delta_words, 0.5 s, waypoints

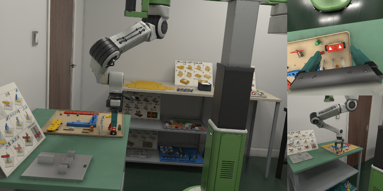R -119 458 1551, 0 100 0, 6 0 -100, 94. Base. Camera 528, 1 20 98, 100 -7 0

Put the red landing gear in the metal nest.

R down 38 tipaway 0 B500500500
